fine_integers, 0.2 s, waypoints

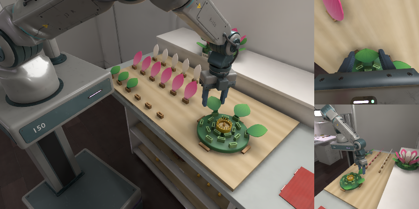R 486 400 77, 1 -2 -100, 67 74 -1, 57. Base. Camera 689 -186 549, -48 61 -63, 79 61 -2
48590,40039,7727,11203,29193,-180,5698,0,0,0

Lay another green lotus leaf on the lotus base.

48585,40069,7177,11277,29275,-86,5366,-72,1,0
